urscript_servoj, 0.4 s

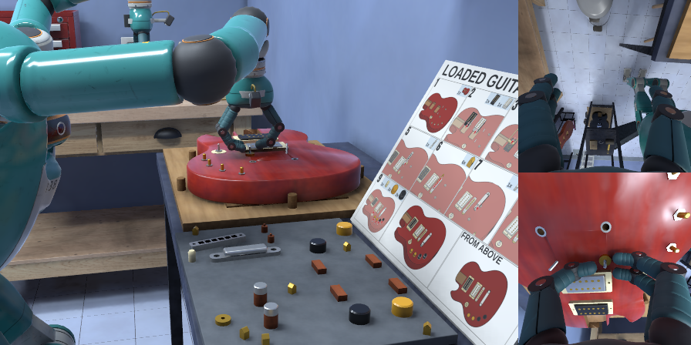R joints 113 49 -67 95 -85 94 73, 518 -56 916, 1 6 -100, -100 2 -1, 20, tips 0 -19 130, 12 18 131, -12 18 131. L joints 112 121 -63 121 -63 102 -59, 341 417 1026, 1 0 -100, 0 -100 0, 126, tips 0 75 145, 12 -74 147, -12 -74 147. Torso joints 379. Base. Camera 287 -1158 1209, 21 93 -29, 98 -22 0
servoj([1.9743, 0.8599, -1.1611, 1.6566, -1.4797, 1.6436, 1.2677]) # right
rq_move(215) # right
set_thumb([0.000, -0.019, 0.130]) # right
set_index([0.012, 0.018, 0.131]) # right
set_middle([-0.012, 0.018, 0.131]) # right
servoj([1.9584, 2.1171, -1.0921, 2.1067, -1.0933, 1.7851, -1.0344]) # left
rq_move(0) # left
set_thumb([0.000, 0.075, 0.145]) # left
set_index([0.012, -0.074, 0.147]) # left
set_middle([-0.012, -0.074, 0.147]) # left
set_torso([0.379])
set_base([0.000, 0.000, 0.0000])

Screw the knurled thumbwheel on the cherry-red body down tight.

servoj([1.9488, 0.8668, -1.1316, 1.6573, -1.4765, 1.6359, 0.8237]) # right
set_index([0.012, 0.019, 0.131]) # right
set_middle([-0.012, 0.019, 0.131]) # right
set_base([0.000, 0.000, 0.0002])
